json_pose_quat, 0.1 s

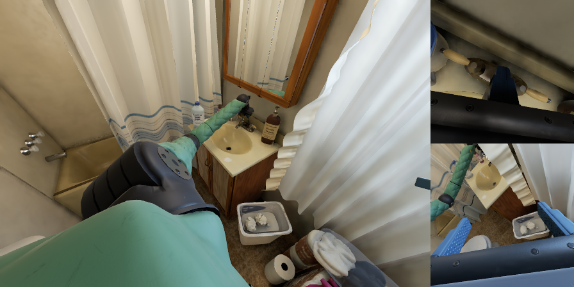R 614 -52 1211, 22 82 -53, 83 -44 -33, 110. L 880 785 883, 53 13 -84, 24 -97 0, 0. Camera 102 72 1495, 40 63 -66, 84 -54 0
{"right": {"position": [0.614, -0.052, 1.211], "rotation": [0.365, -0.787, -0.382, -0.319], "gripper": 0.110}, "left": {"position": [0.880, 0.785, 0.883], "rotation": [0.032, -0.952, -0.119, -0.281], "gripper": 0.000}}

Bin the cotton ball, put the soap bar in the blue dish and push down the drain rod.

{"right": {"position": [0.613, -0.052, 1.211], "rotation": [0.365, -0.786, -0.382, -0.320]}, "left": {"position": [0.854, 0.782, 0.904], "rotation": [0.033, -0.953, -0.123, -0.274], "gripper": 0.030}}
